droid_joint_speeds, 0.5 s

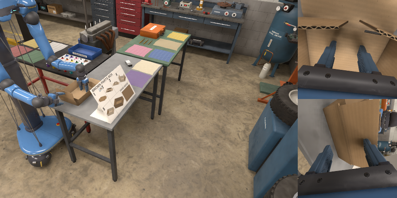R joints 4 13 79 62 -96 -1, 507 -46 94, -3 88 -47, -2 47 88, 72. L joints -1 11 89 0 -100 -87, 502 210 15, 0 0 -100, 100 3 0, 50. Torso joints 755. Base. Camera 1580 -881 1093, -29 72 -62, 91 42 6

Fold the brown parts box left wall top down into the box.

[-0.23, -0.01, 0.02, 0.00, 0.19, 0.12, 0.24, 0.00, 0.00, 0.00, 0.00, 0.00, 0.00, 0.46, 0.000, 0.000, 0.000, 0.000]
